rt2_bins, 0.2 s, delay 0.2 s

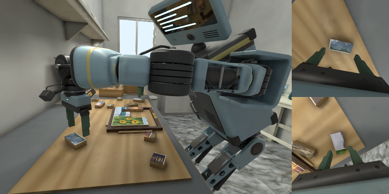R 383 -294 62, 0 1 -100, -41 -91 -1, 52. L 654 200 63, 0 0 -100, 70 -72 -1, 92. Base. Camera 488 651 291, -15 -96 -25, -99 14 4

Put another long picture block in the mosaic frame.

0 132 126 119 128 128 128 136 128 128 128 128 128 128 42 128 128 128
